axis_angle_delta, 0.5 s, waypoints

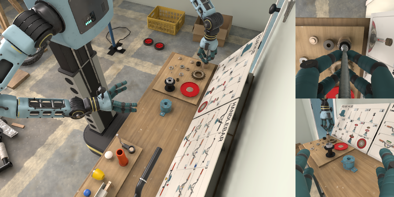R 320 -133 174, 63 76 -17, 77 -64 -1, 112, tips 19 -66 131, 19 66 131, -19 66 131, -19 -66 131. L 521 316 96, 0 0 -100, 100 0 0, 4, tips 19 10 131, 19 -11 132, -19 -6 130, -19 6 130. Base. Camera 706 -572 905, -33 51 -80, 88 48 -7

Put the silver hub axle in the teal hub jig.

right position: 0.0 0.0 0.0; thumb: 0.0 0.0 0.0; index: 0.0 0.0 0.0; middle: 0.0 0.0 0.0; ring: 0.0 0.0 0.0
left position: -0.1 -0.3 3.3; gripper: 0.0; thumb: 0.0 -1.0 -0.5; index: 0.0 1.5 -0.7; middle: 0.0 1.0 -0.5; ring: 0.0 -1.0 -0.5
base: 0.0 0.0 0.0
